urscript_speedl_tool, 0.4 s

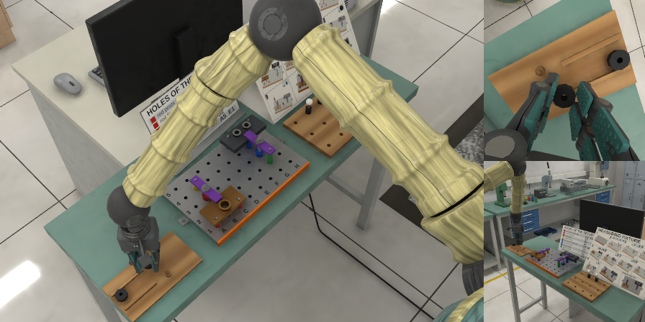R -252 1142 595, -1 100 0, -100 -1 -4, 26. Camera 1212, -2 79 61, 100 3 0

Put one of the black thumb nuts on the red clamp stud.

speedl(in_tool([-0.169, -0.116, -0.072, 0.01, 0.00, -0.47]), a=5)
rq_move(251)
